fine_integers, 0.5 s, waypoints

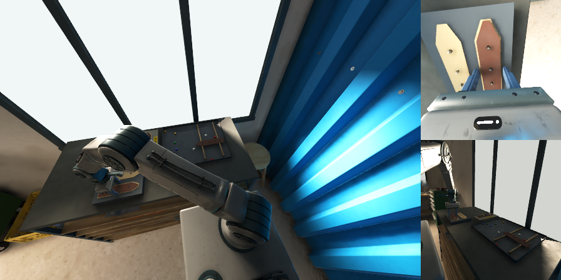R 381 538 50, 0 0 -100, -100 2 0, 54. Base. Camera -2 132 770, 62 -15 -77, -24 -97 0
38145,53754,4995,-22039,22387,-30,5373,0,0,0

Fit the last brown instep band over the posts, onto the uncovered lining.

41902,47069,8364,-20075,24377,-473,5773,4,1,0
